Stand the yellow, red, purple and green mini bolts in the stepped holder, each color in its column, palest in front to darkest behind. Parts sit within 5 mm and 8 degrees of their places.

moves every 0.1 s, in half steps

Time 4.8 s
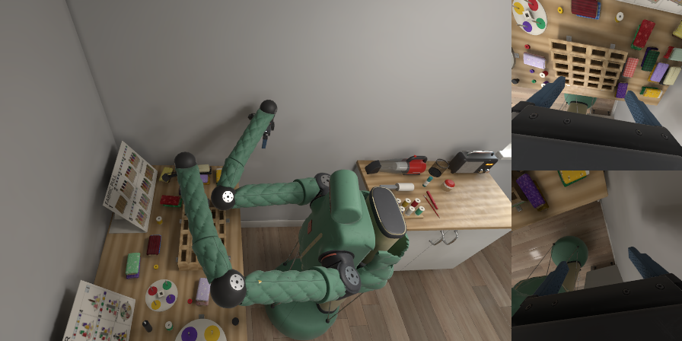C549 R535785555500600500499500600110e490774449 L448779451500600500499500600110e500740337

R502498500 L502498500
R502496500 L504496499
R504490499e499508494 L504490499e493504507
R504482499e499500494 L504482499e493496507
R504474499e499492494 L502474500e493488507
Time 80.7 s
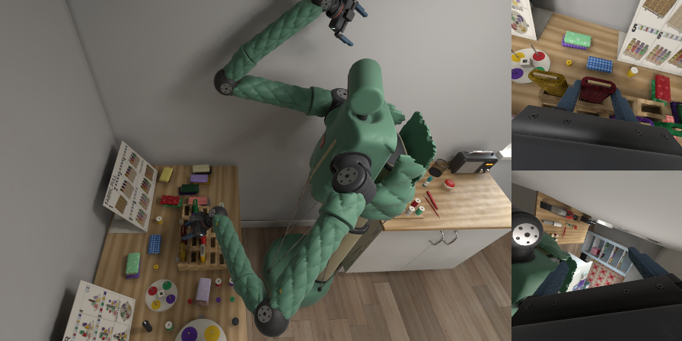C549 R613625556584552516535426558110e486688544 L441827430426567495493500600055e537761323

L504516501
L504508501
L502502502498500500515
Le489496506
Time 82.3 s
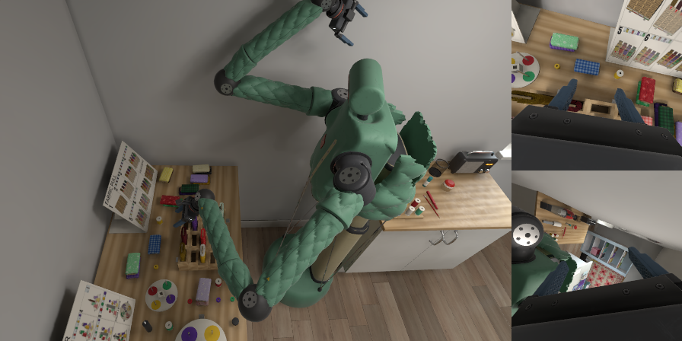C549 R613625557584552516535426558110e486688544 L430816444440580495494502600070e520758335

L442516597502504442500e398500623
L445520596501504440500
L451524595502506442500
L455528594502506444500
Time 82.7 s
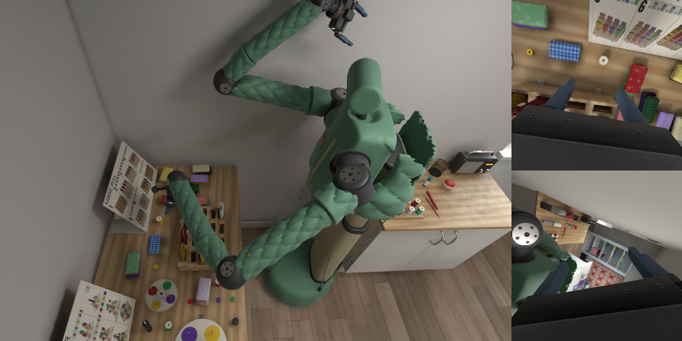C549 R613625556584552516535426558110e486687544 L417821464478597497499503600076e501758361

L459528585501504449500
L465530582501504451500
L469530572500504455500
L473532563500502461500
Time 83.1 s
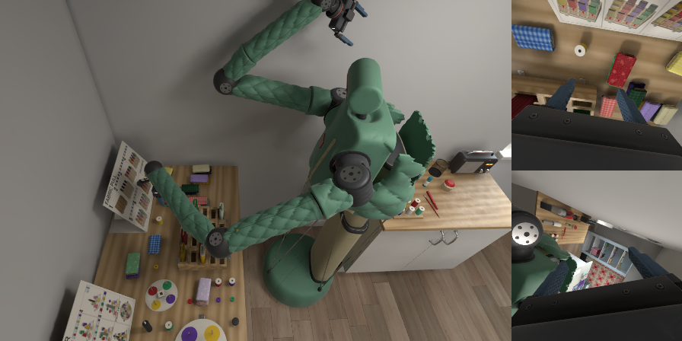C549 R613625557584552516535426558110e486687544 L409828480513599498503502600076e490760390

L474530559500502465500
L477536552500502471500
L478540550501502477500
L483550543499502486500
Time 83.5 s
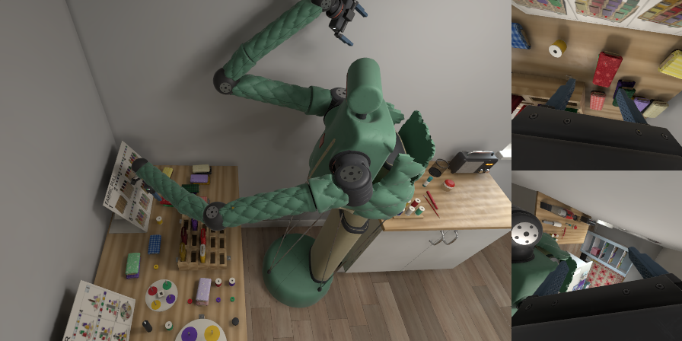C549 R613625557584552516535426558110e486687544 L403836492536593498504500600076e486760419

L487552534
L494540518
L499522504
L503506495500500502500
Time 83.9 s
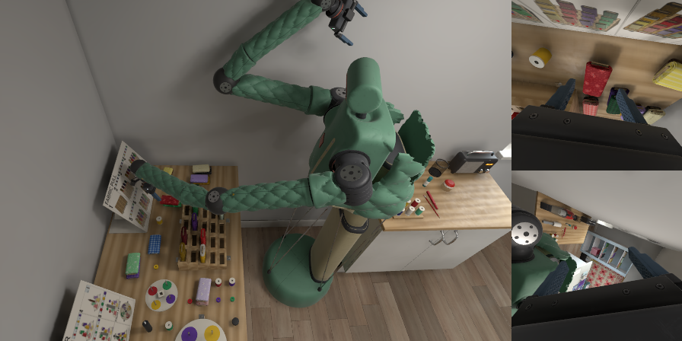C549 R613625558584552516535426558110e486687544 L401844497538593497505501600076e486760434

hold
hold
hold
L506510499
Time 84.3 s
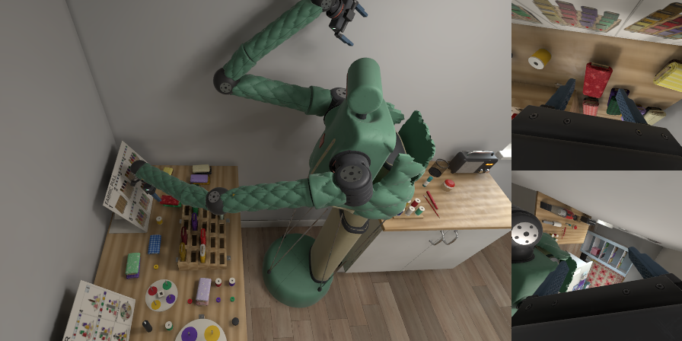C549 R613625557584552516535426558110e486687544 L401845496538593498505501600076e487761434

L506524499500498500500
L508538498
L509540496
L511538495
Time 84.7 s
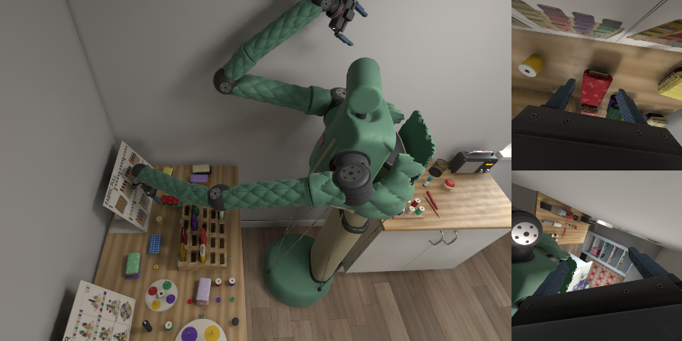C549 R613625557584552516535426558110e486687544 L401853497538592498504501600076e488762440

L509528494
L512514497
L516504497500500502460
L517496492500500502460
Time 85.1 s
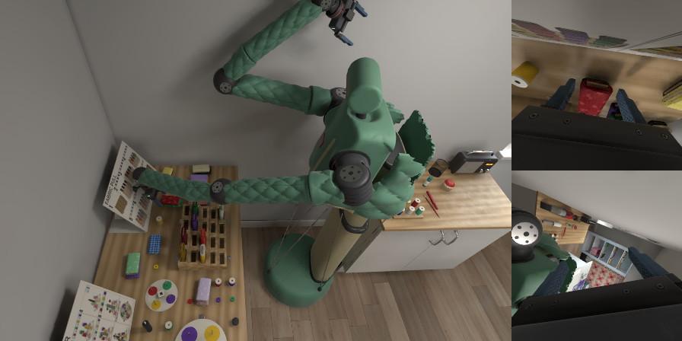C549 R613625557584552516535426558110e486687544 L401858497538592498504501600076e489763447

L515492493502500500460
L513490495502500500460
L514490497500500500490
L515492493500500500490
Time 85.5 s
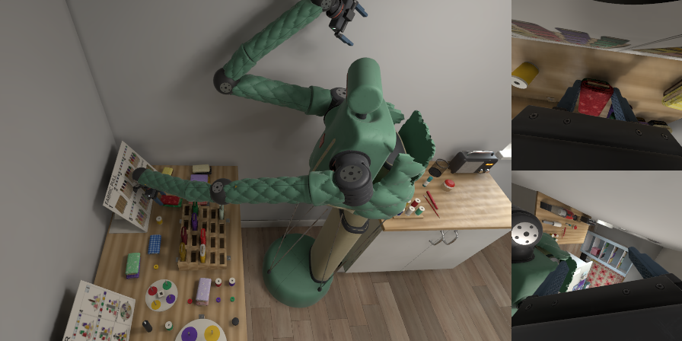C549 R613625557584552516535426558110e486687544 L400858496538592498504500600055e490762449

L516490497500500502490
L518486496
L514478491
L512458489
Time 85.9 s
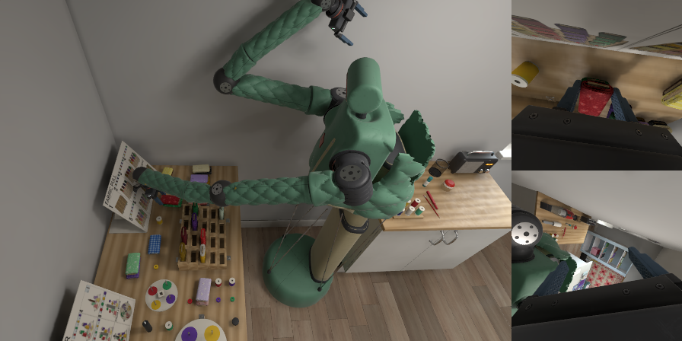C549 R613625557584552516535426558110e486687544 L401857497538593498504500600055e489763445

L515444484e487486462
L518430480
L520410471
L527400465501498504500
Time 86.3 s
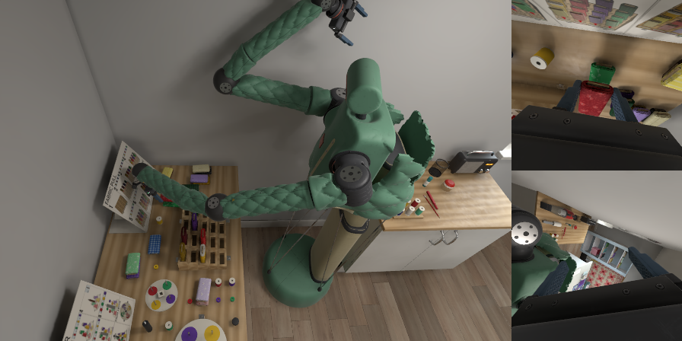C549 R613625557584552516535426558110e486687544 L403844493537593498504500600055e486762424

L534408458501498512500
L536416457500498520500
L534426458501498531500e511484391
L532432460499498541500
